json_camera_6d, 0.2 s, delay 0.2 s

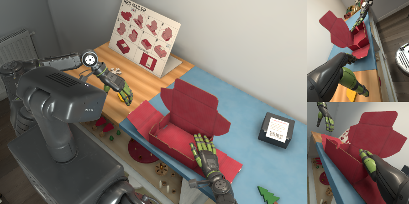R 168 239 1197, -32 19 93, 7 -97 22, 26, tips 51 106 73, 27 144 97, 5 150 106, -18 144 98, -40 123 85. L -165 -10 1300, 1 70 71, -95 -23 24, 96, tips 15 11 123, 21 -106 124, 4 -106 126, -12 -107 122, -27 -103 103. Base. Camera 1893, 0 -70 -72
{"right": {"position": [0.168, 0.239, 1.197], "rotation": [-0.945, -0.138, -0.298, 0.071, -0.972, 0.224], "gripper": 0.026, "thumb": [0.051, 0.106, 0.073], "index": [0.027, 0.144, 0.097], "middle": [0.005, 0.150, 0.106], "ring": [-0.018, 0.144, 0.098], "little": [-0.040, 0.123, 0.085]}, "left": {"position": [-0.165, -0.010, 1.300], "rotation": [-0.327, 0.677, -0.660, -0.945, -0.226, 0.237], "gripper": 0.096, "thumb": [0.015, 0.011, 0.123], "index": [0.021, -0.106, 0.124], "middle": [0.004, -0.106, 0.126], "ring": [-0.012, -0.107, 0.122], "little": [-0.027, -0.103, 0.103]}, "base": [0.000, 0.000, 0.000]}

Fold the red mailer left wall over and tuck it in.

{"right": {"position": [0.165, 0.246, 1.203], "rotation": [-0.941, -0.145, -0.307, 0.074, -0.970, 0.232], "gripper": 0.025, "thumb": [0.049, 0.106, 0.074], "index": [0.026, 0.144, 0.096], "middle": [0.005, 0.149, 0.106], "ring": [-0.020, 0.141, 0.101], "little": [-0.038, 0.122, 0.086]}, "left": {"position": [-0.169, 0.022, 1.356], "rotation": [-0.565, 0.596, -0.570, -0.822, -0.356, 0.444], "gripper": 0.096, "thumb": [0.015, 0.012, 0.123], "index": [0.021, -0.106, 0.124], "middle": [0.003, -0.107, 0.125], "ring": [-0.013, -0.106, 0.122], "little": [-0.028, -0.104, 0.103]}, "base": [0.000, 0.000, 0.000]}
